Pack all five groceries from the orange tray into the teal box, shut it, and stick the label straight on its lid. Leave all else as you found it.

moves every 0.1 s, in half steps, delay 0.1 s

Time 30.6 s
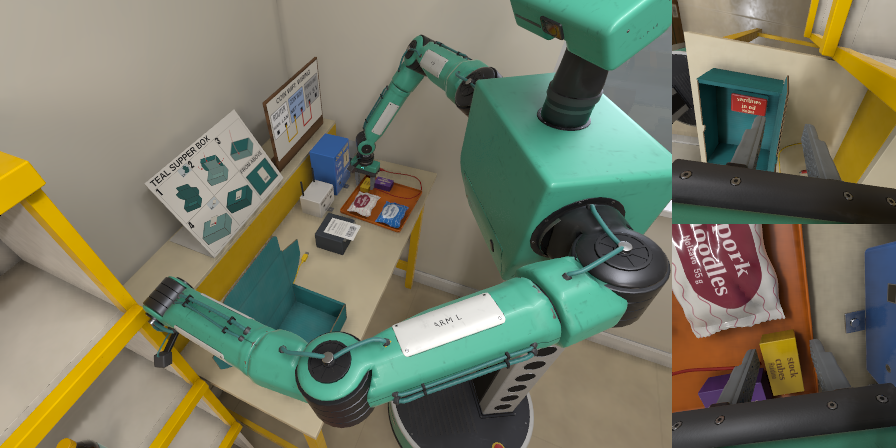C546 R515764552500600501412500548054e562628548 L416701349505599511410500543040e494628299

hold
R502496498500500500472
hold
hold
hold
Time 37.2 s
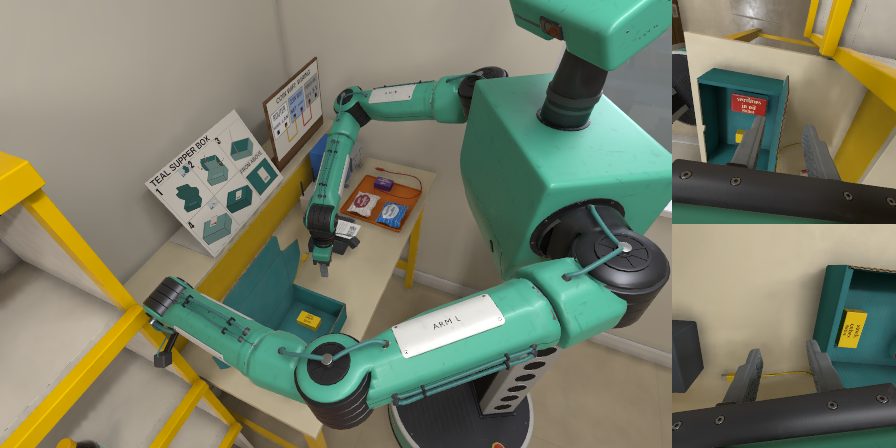C546 R480735428499600500485500401047e507645510 L416701349505599511410500543040e494628299

R549500600500470500500e559464572
R547500601500472500500e565464571
R547500601502472500500e568466564
R547498601502472500500
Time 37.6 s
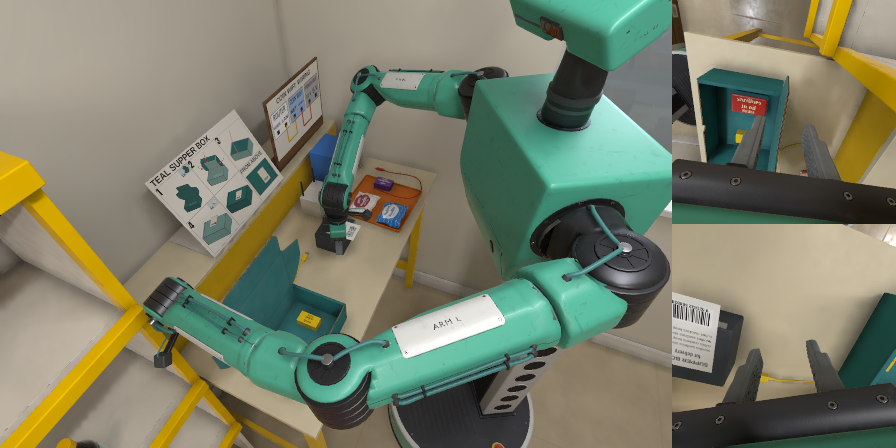C546 R490735449499600500507500400047e521638527 L416701349505599511410500543040e494628299

R546500599502472500500
R546500599502472500500
R547500601502472500500
R547498601502472500500
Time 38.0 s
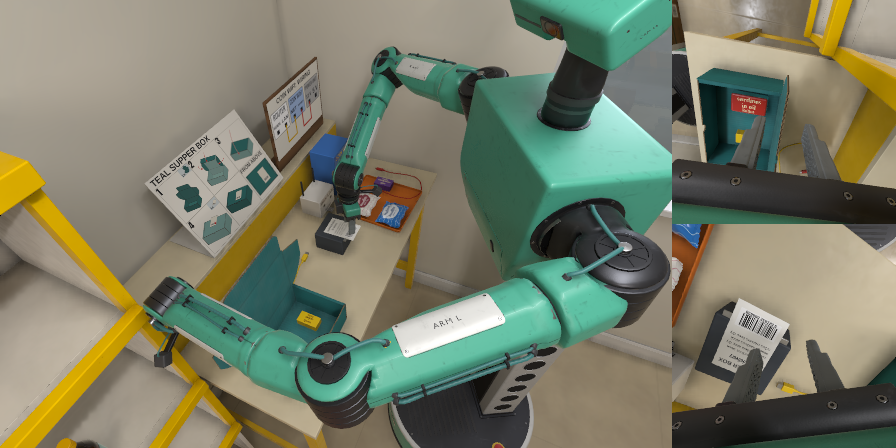C546 R499735470500600500527500404047e538631539 L416701349505599511410500543040e494628299

R547498601502472500500
R546500599502472500500
R546502599502472502500
R546506599500472502500
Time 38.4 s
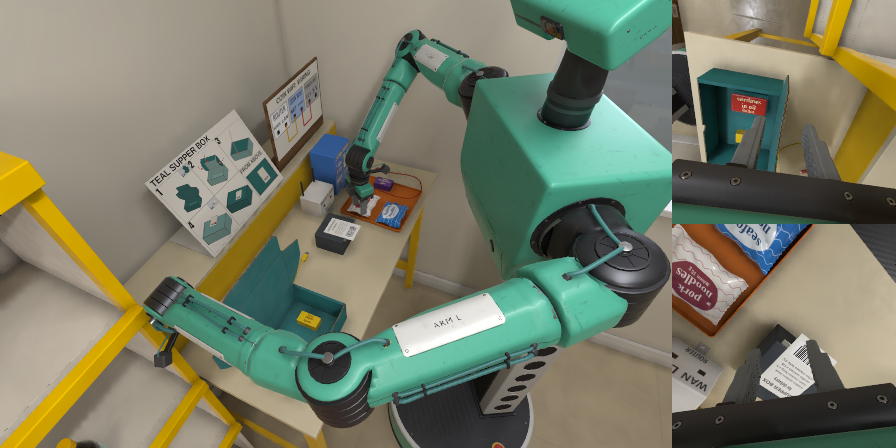C546 R508735492500600500546500411047e557623547 L416701349505599511410500543040e494628299

R547510601500472500500
R545514601502472500500
R544516597502470500500
R546520597502470500500
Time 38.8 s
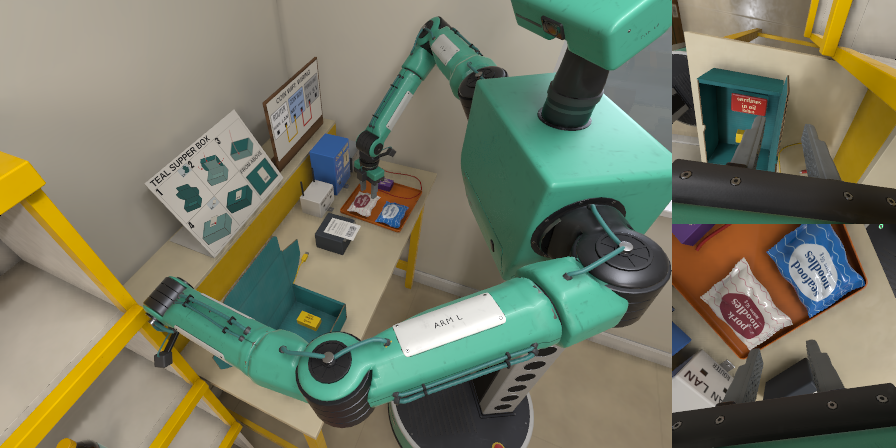C546 R518738513500600500563500423047e572616550 L416701349505599511410500543040e494628299

R546522597502472500500
R546522597502472500500
R546522597502472500500e522494500 Le498500509
R544522597502472502500
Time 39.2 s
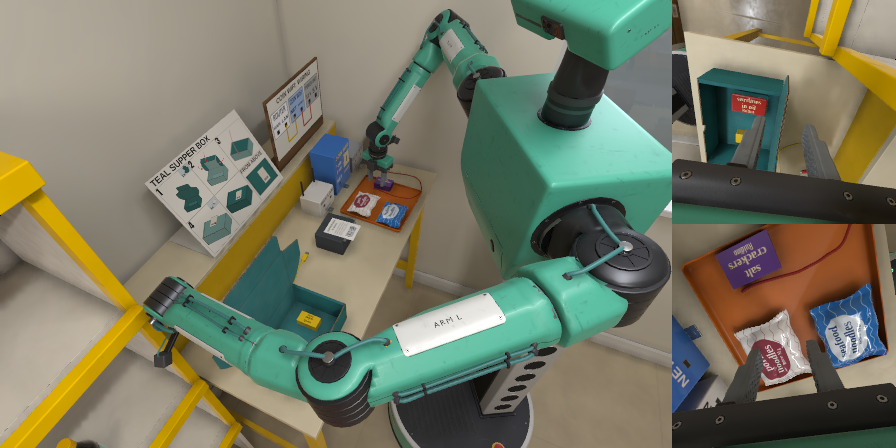C546 R527743534500600500578500438047e580612551 L416701349505599511410500543040e494628299

R538520586502474502500
R534516567502480500500
R520510541500486500500
R509502516
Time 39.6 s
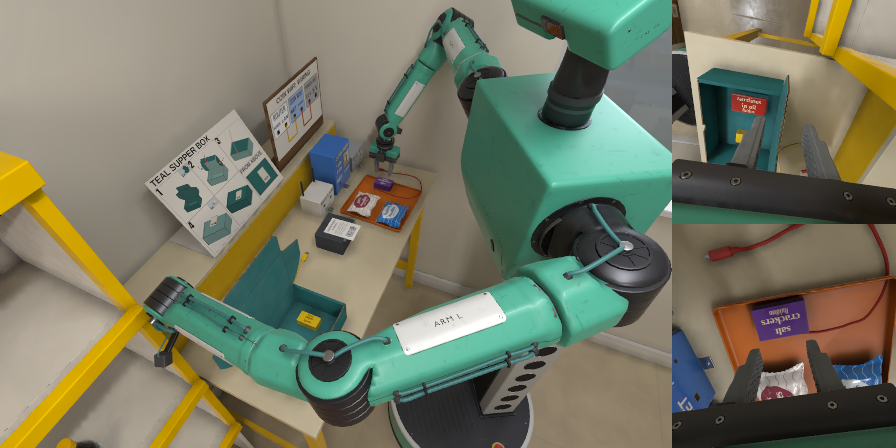C546 R535747552500600500588500453047e582611551 L416701349505599511410500543040e494628299

hold
hold
hold
R502498500502500500540
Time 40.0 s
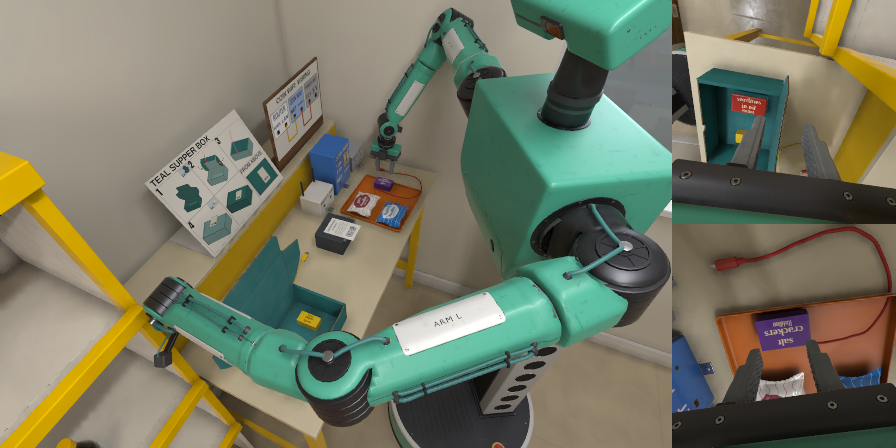C546 R536748554500600500589500455047e582611551 L416701349505599511410500543040e494628299

R502498500502500500540
R502498498500500500539
hold
hold
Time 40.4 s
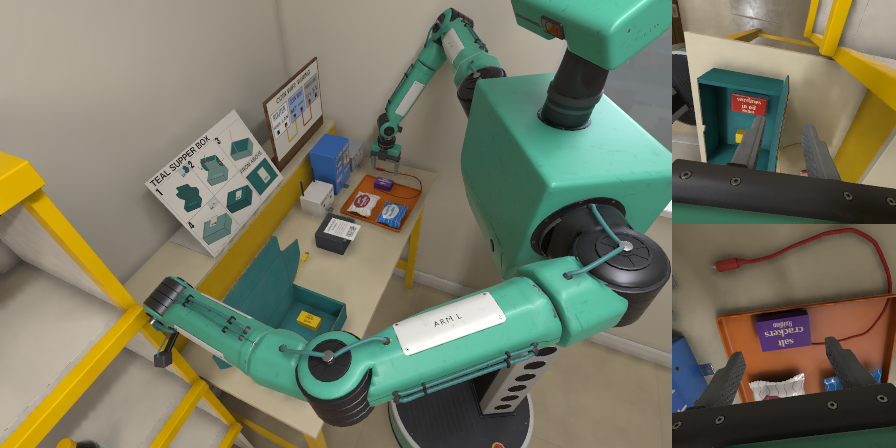C546 R536748555500600501589500455092e582611551 L416701349505599511410500543040e494628299

hold
R502500498
R502520498
R504542499500502500500
R502560500
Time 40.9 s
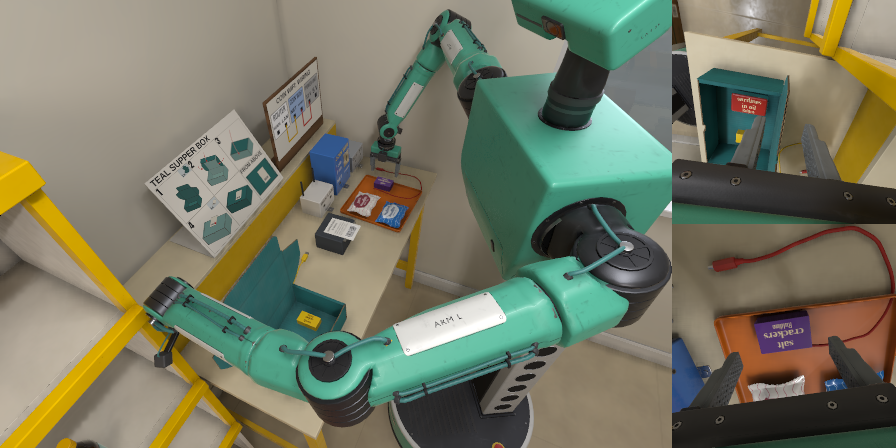C546 R536751555500600500589500455092e580612551 L416701349505599511410500543040e494628299

R500564500500502500500
R502556498
R504542497
R504522497
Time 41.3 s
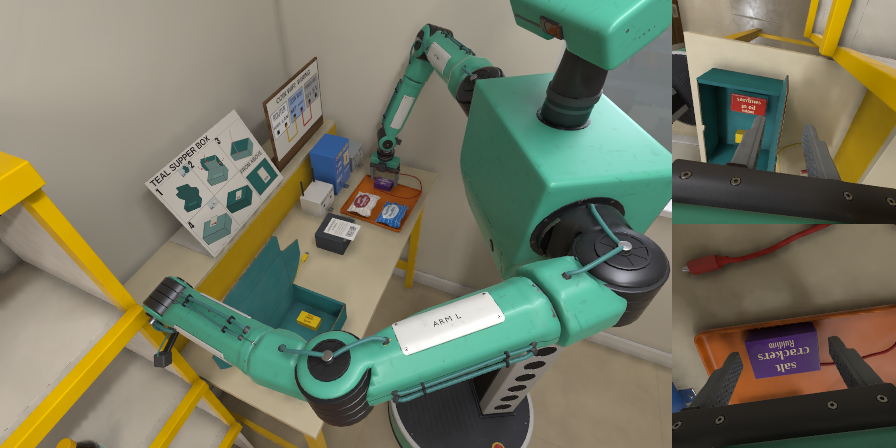C546 R536764555500600500589500454092e569620550 L416701349505599511410500543040e494628299

hold
hold
hold
R502498498500500500472
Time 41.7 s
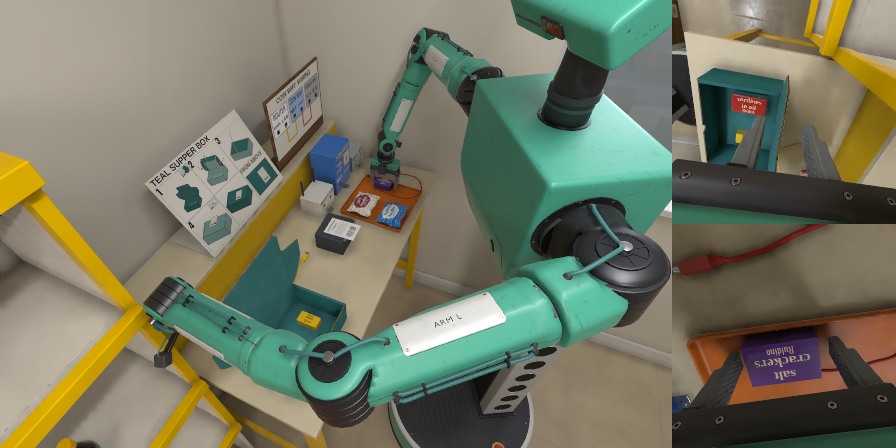C546 R536766555500600500589500454092e567623549 L416701349505599511410500543040e494628299

hold
hold
R502496498
R502492498
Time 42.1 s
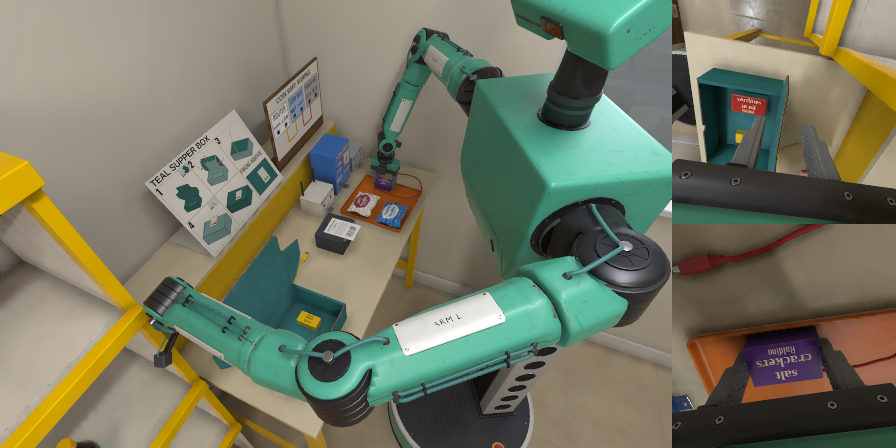C546 R536766555500600500589500454070e566623549 L416701349505599511410500543040e494628299

R502468498
R502440498500500502490
R502410498
R503392493
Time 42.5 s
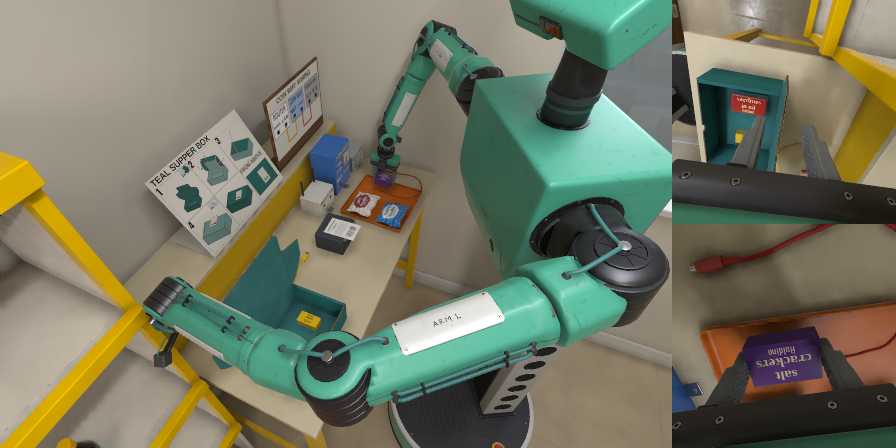C546 R536758555500600500589501454070e572618550 L416701349505599511410500543040e494628299

R493394473
R479412447
R464444422
R456474403
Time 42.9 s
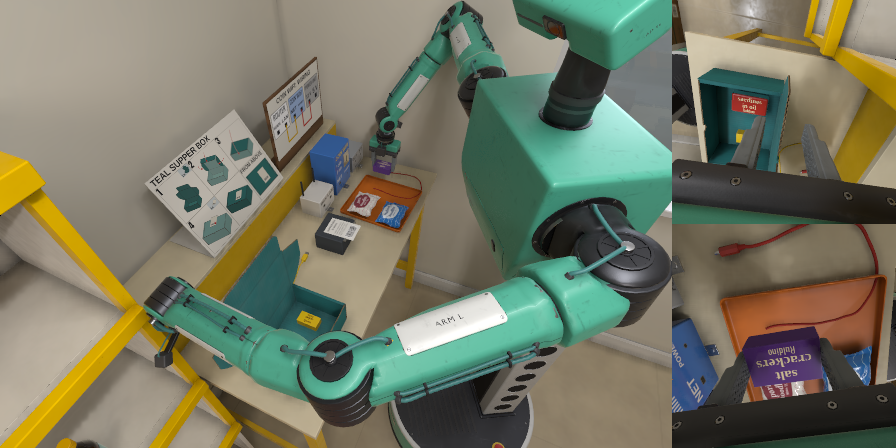C546 R533738548499600501589501454070e587607550 L416701349505599511410500543040e494628299

R452490393
R452494393
R454494393
R456492392
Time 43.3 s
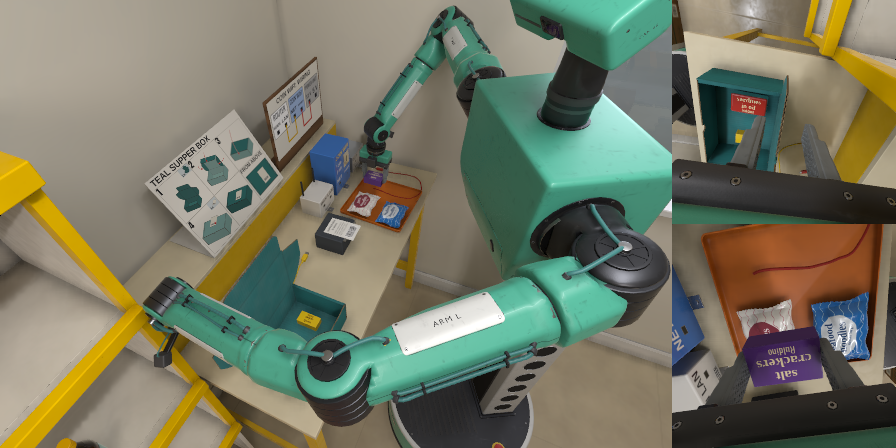C546 R522736526500600501589501454070e582610551 L416701349505599511410500543040e494628299

R454492393
R452492393498498500500
R452494393
R454494393e415540482
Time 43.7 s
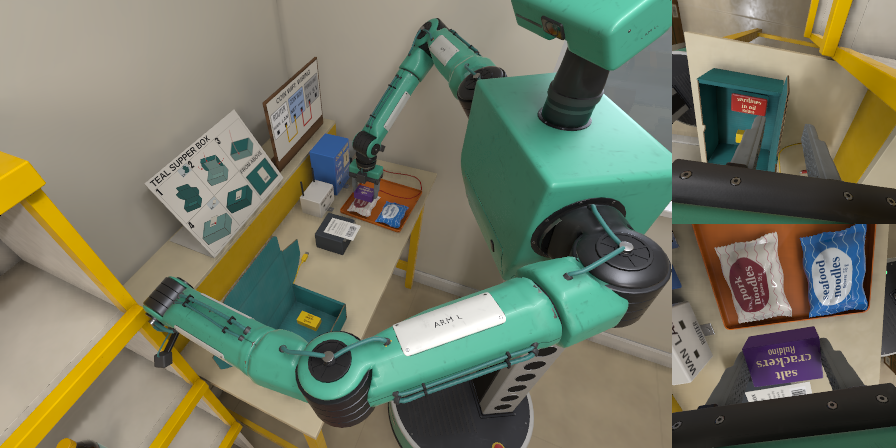C546 R512735504499600500589501454070e569618550 L416701349505599511410500543040e494628299

R454494393e407538476
R453492395e406538470
R456496392e405540464
R454496393
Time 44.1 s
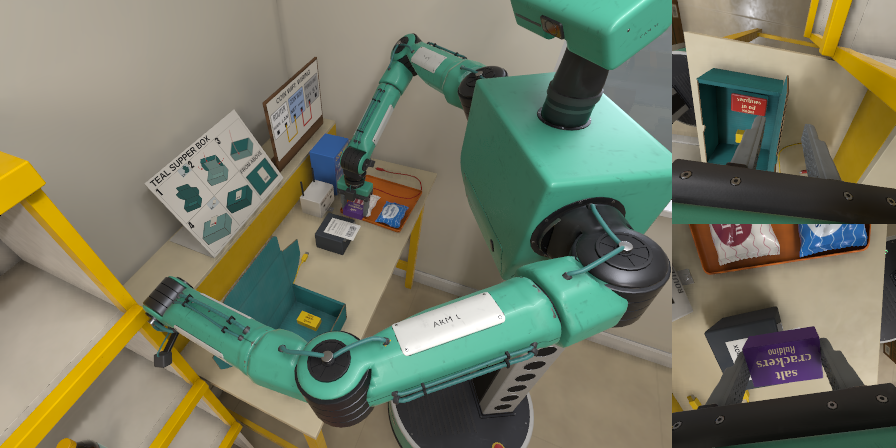C546 R502734483499600500589501455070e551626545 L416701349505599511410500543040e494627299

R455496395
R455496395
R455498395500498500500
R454496393
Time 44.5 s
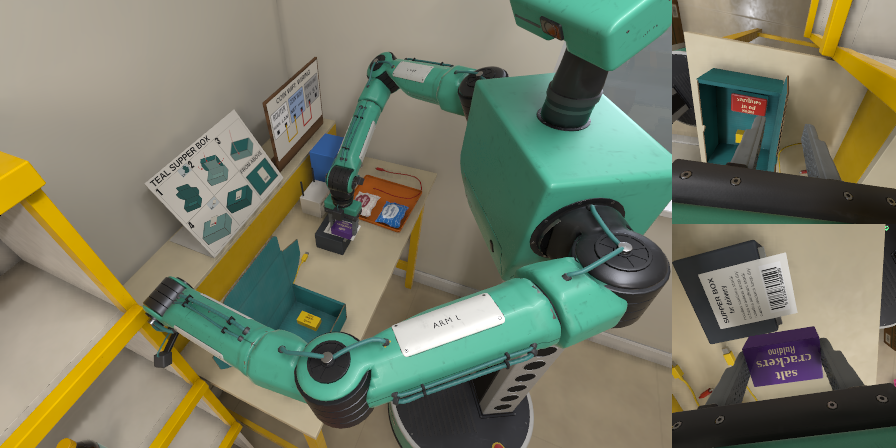C546 R492734461499600501589501455070e532634535 L416701349505599511410500543040e494628299

R454496393e414528425
R455496395498500500500e419524420
R455496395
R455496395
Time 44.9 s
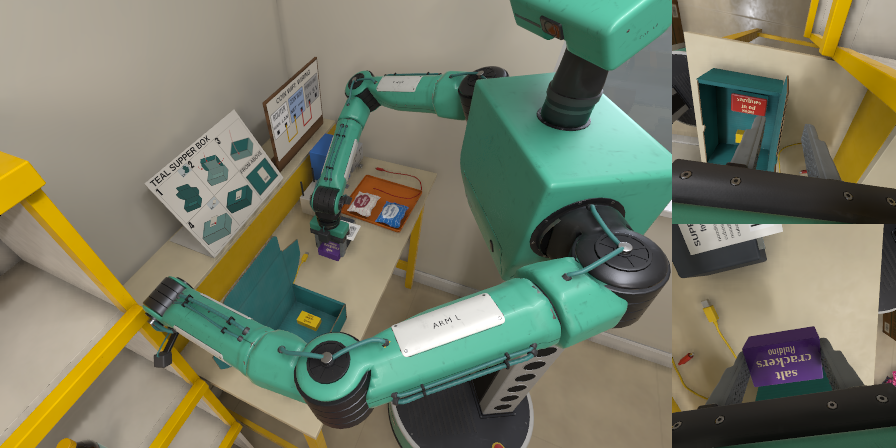C546 R481734439500600500590500456070e515640520 L416701349505599511410500543040e494627299

R455496395
R455498395500498500500
R455498395e444516401
R455496395e449512398
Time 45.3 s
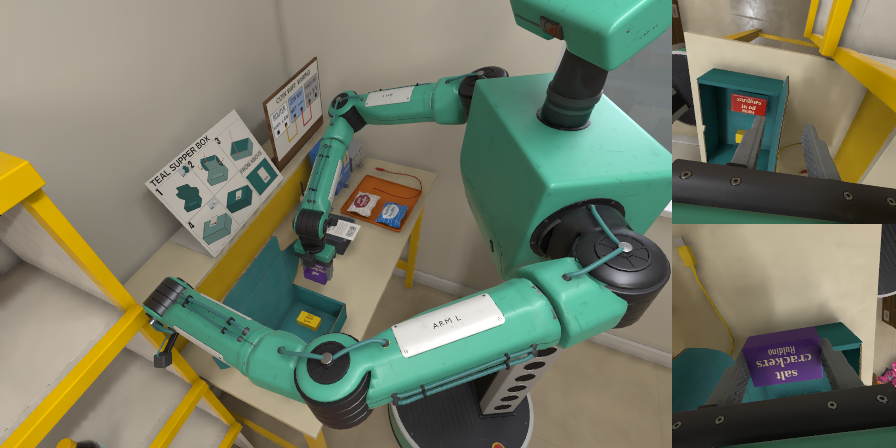C546 R471734417500600500590500456070e502646502 L416701349505599511410500543040e494627299

R453496397e457512396
R455500399e465514395
R459518406e473520395
R466540419
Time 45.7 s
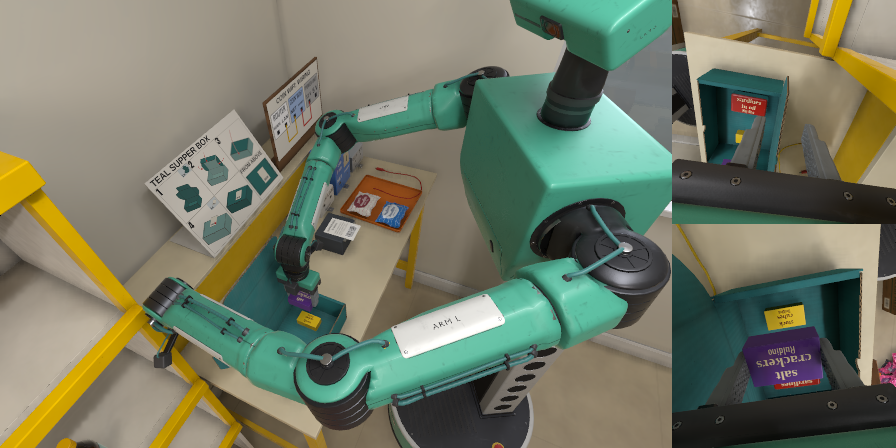C546 R461734395500600501590500456070e492648480 L416701349505599511410500543040e494627299

R478572451
R493598483
R500608502
R504602507
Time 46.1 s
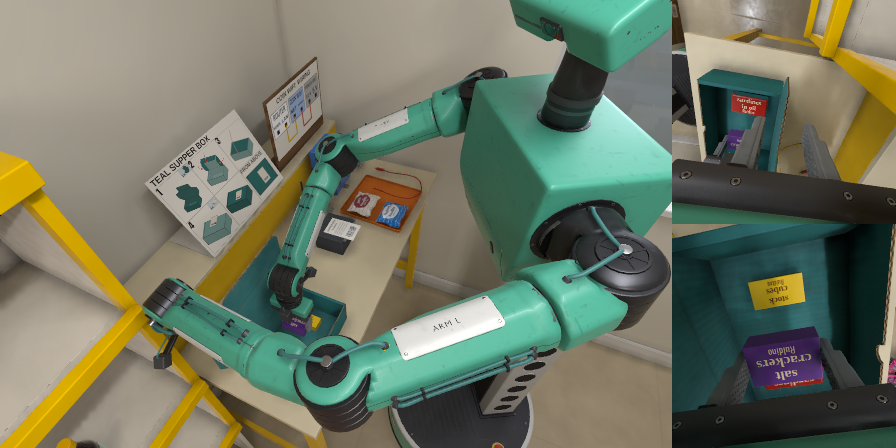C546 R457751386500600501590500456070e492657465 L416701348505599511410500543040e494627299

R504580507e518540468
R503558504e513526471
R503528504
hold
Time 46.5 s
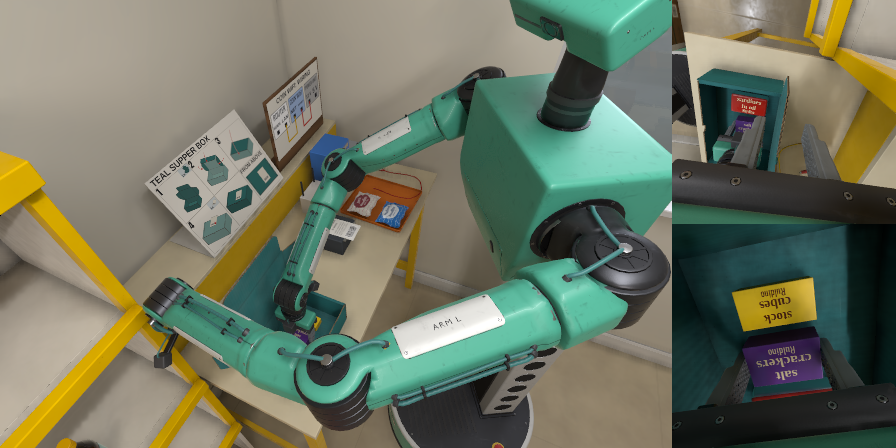C546 R457766386500600500590501457070e496665458 L416701349505599511410500543040e494627299

R503500504
hold
R502500502500500500540
hold
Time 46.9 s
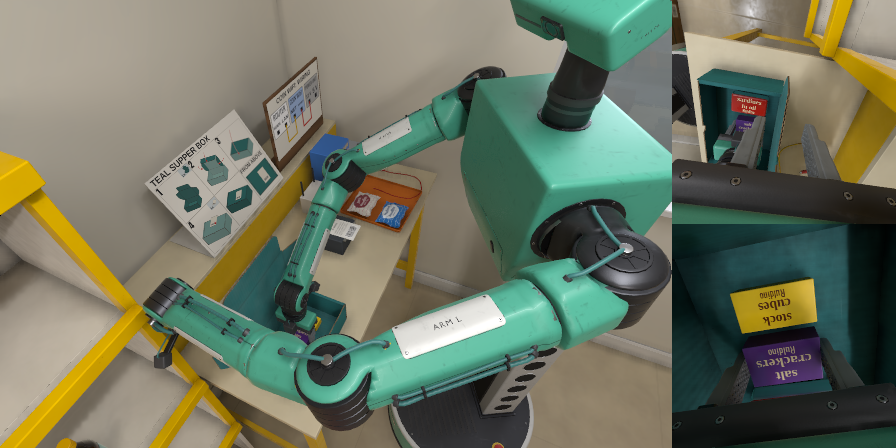C546 R457766386499600500590501457072e496666458 L416701349505599511410500543040e494627299

R502500502
R502498502
R502494502
R502470500
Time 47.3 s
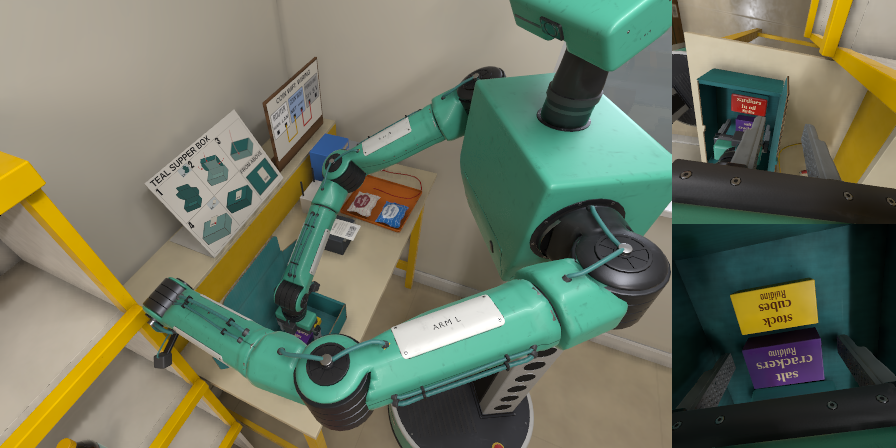C546 R457767386499600500590501457110e497666458 L416701349505599511410500543040e494627299

R502442500
R502412500
R505396503e476450531
R508390511e477444539
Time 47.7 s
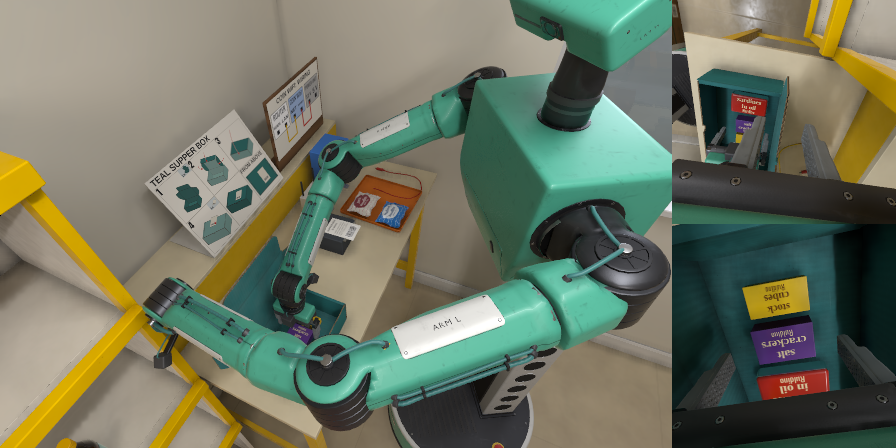C546 R457753386499600500590501457110e494661463 L416701349505599511410500543040e494627299

R519400525e485448548
R536428550
R554460575
R563486591
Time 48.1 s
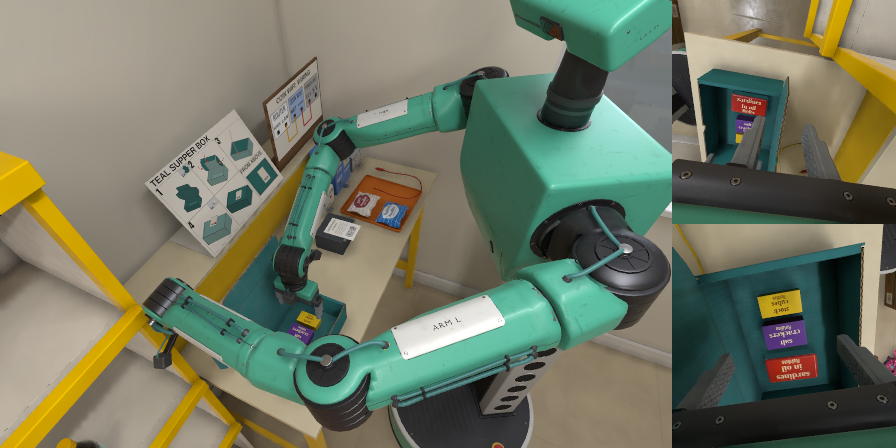C546 R462736393499600500590501457110e491650475 L416701348505599511410500543040e494627299

R564496595
R566502595
R565502593e541486586
R565502591e543480583
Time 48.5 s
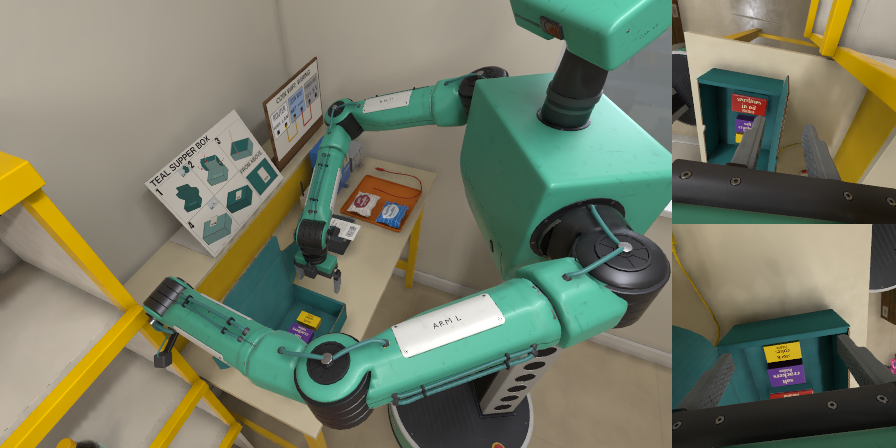C546 R475735413499600500590501457110e499648495 L416701349505599511410500543040e494627299

R563500590
R565500591
R565500593
R563500593
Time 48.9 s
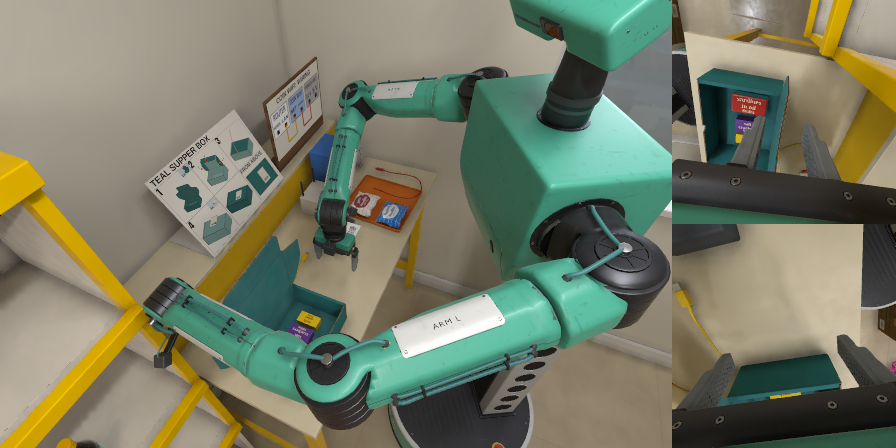C546 R488735433499600500590501457110e510644513 L416701349505599511410500543040e494627299

R563500591
R565500591
R565502589e574464563
R563504590
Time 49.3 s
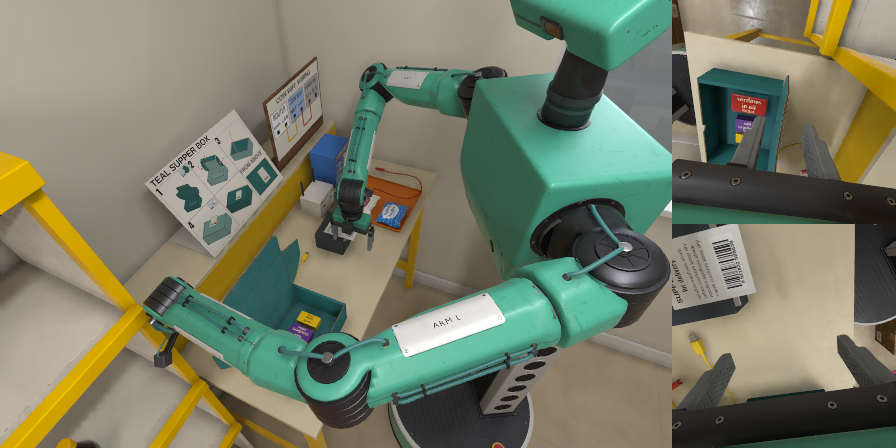C546 R501735452500600500590500456110e526639530 L416701349505599511410500543040e494627299

R563504590
R565508591502500500500
R565512589
R563518590
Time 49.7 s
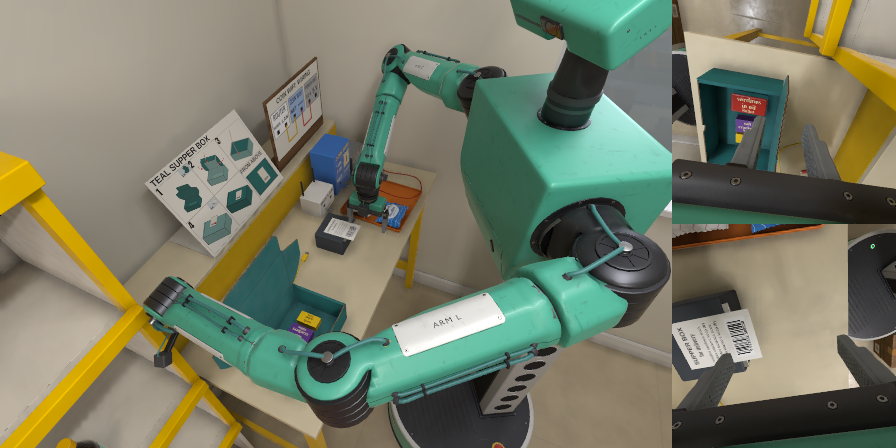C546 R514737472500600500590500456110e544632542 L416701349505599511410500543040e494627299

R563520590
R562524588
R560528586
R560528586
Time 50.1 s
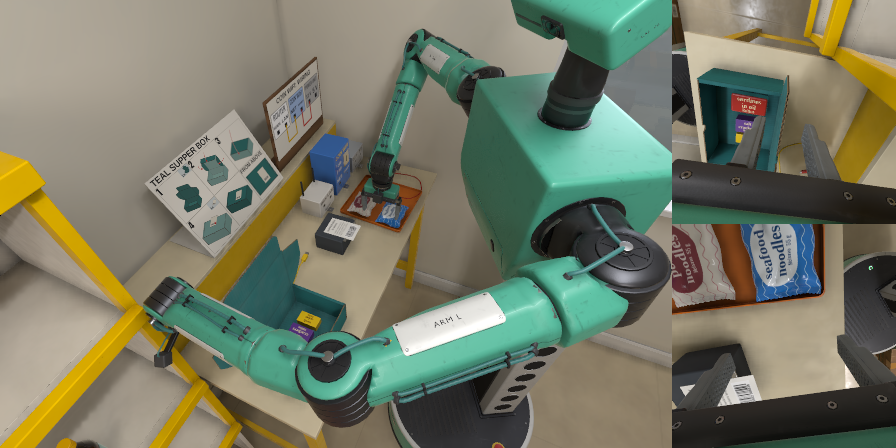C546 R527742491500600500590500456110e561624548 L416701349505599511410500543040e494628299

R560526584
R551522569
R536516550
R519508525
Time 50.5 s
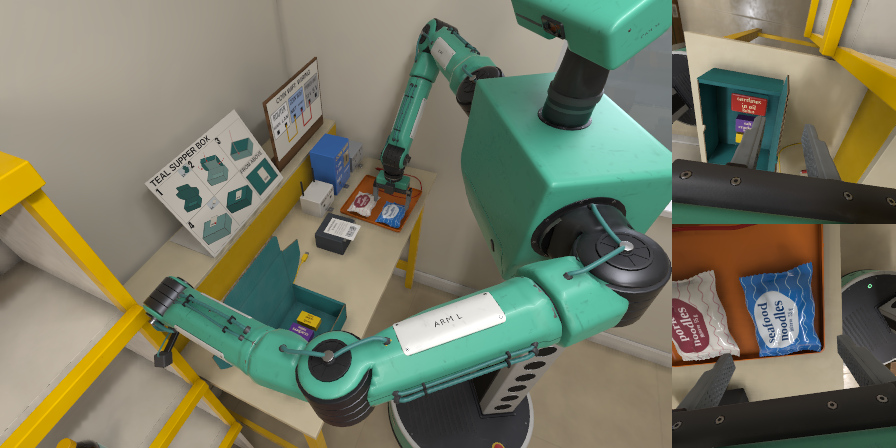C546 R538748507500600500590500456110e572618550 L416701349505599511410500543040e494628299

hold
R502498500
hold
R504500499
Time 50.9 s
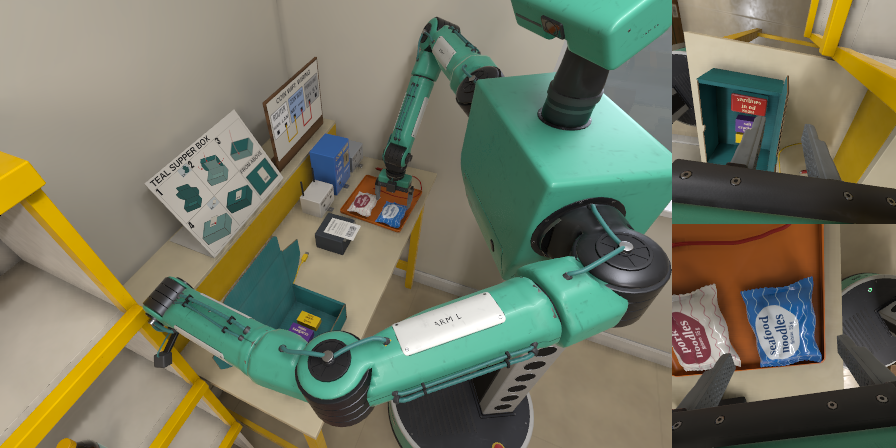C546 R540748509500600500590500456110e573617550 L416701349505599511410500543040e494628299

R504518499
R506538499
R504554501
R502558502
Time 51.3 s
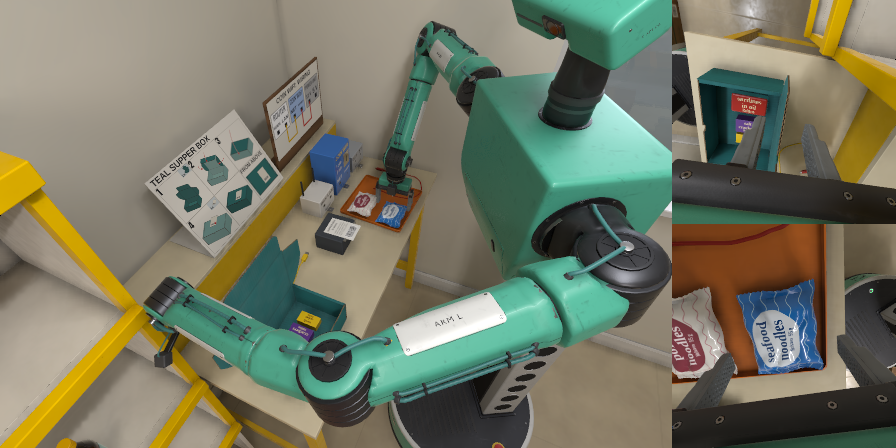C546 R540754509500600500590500456110e571619550 L416701349505599511410500543040e494628299

R502550500
R504538497e465528491
R504520497
hold
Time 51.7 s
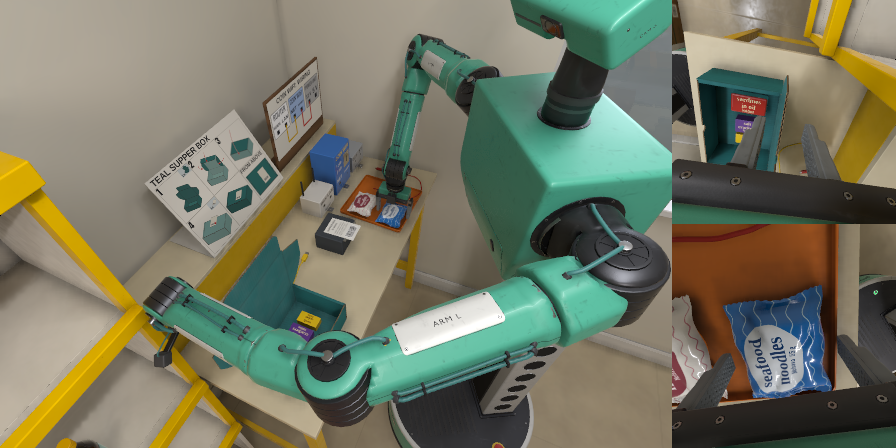C546 R540764510500600500590500456110e563626548 L416701349505599511410500543040e494627299

hold
hold
R502498498500498500460
R502498498500498500460
R502498498500500500472
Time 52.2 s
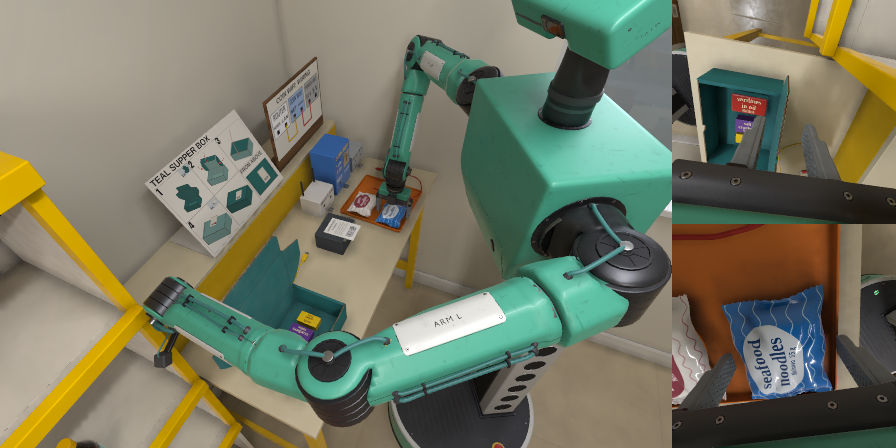C546 R540764510500600500590500457097e562627548 L416701349505599511410500543040e494627299

hold
R504500499500500500495
hold
R502494500
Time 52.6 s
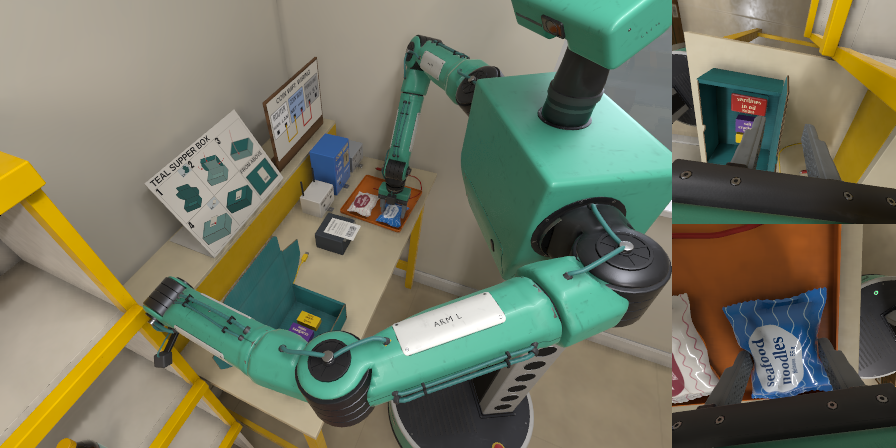C546 R540764510500600500590500457071e562627548 L416701349505599511410500543040e494627299

R502470500
R502442498
R503412495
R498394490502502502500
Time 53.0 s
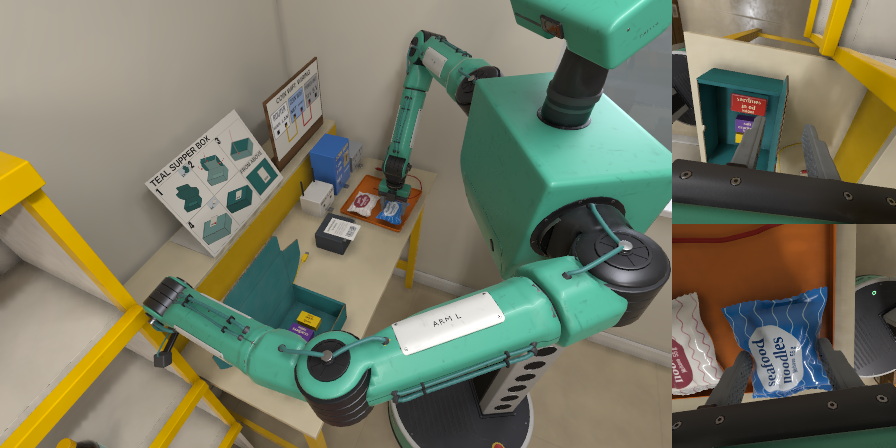C546 R540759510500600500590500457070e566623549 L416701349505599511410500543040e494627299

R486398470502510502500
R469416445500518500500
R452446422498524500500
R441472408498528500500
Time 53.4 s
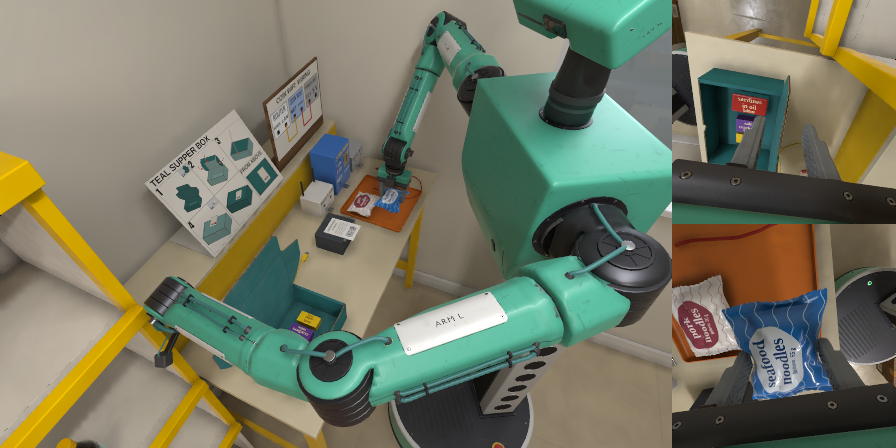C546 R537739504499600501587501451070e577613550 L416701349505599511410500543040e494627299

R438484402498530500500
R440486402500530500500
R442484401500530500500e403552474
R441484400498532500500e398546467
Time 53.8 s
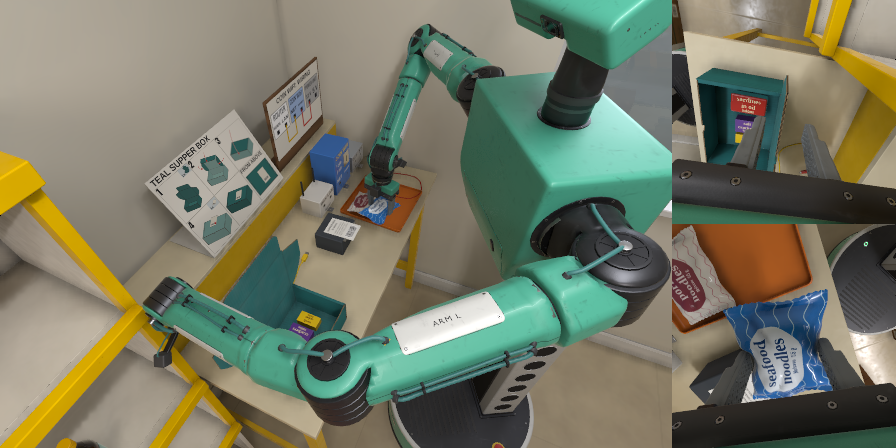C546 R524734485500600501575501434070e562623548 L416701349505599511410500543040e494628299

R442486401498532500500
R440486402500530500500
R440488402500530500500
R440488402498530500500
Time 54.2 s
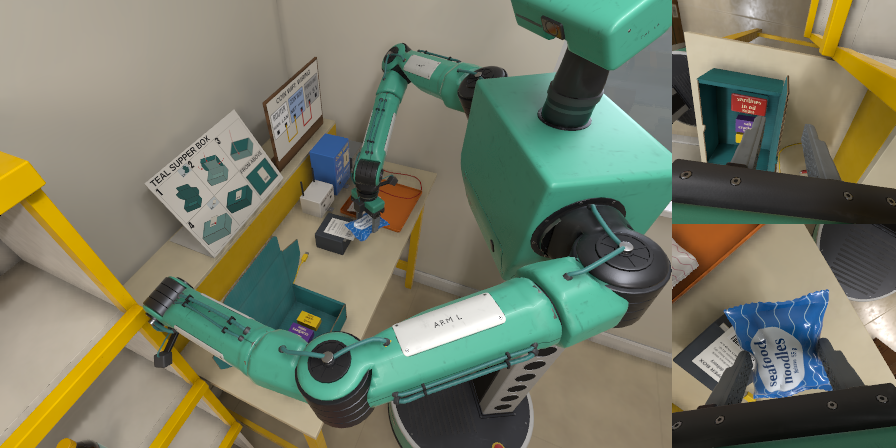C546 R511732465500600501558501418070e541632540 L416701349505599511410500543040e494628299

R440490402498530500500e410536436
R440492402498530500500e410532428
R440494402498532500500
R440496404500532500500
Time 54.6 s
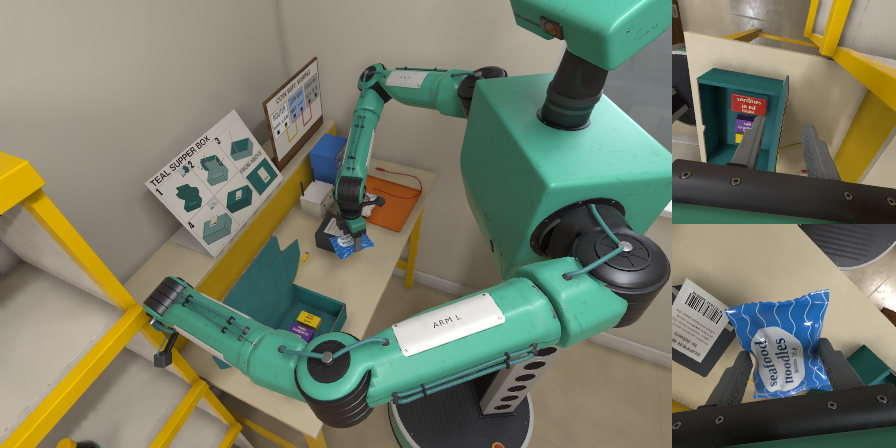C546 R498730444500600500538500408070e523640527 L416701349505599511410500543040e494627299

R442496403500530500500
R442496401498530500500
R440496404498530500500
R440496404500530500500e445522407
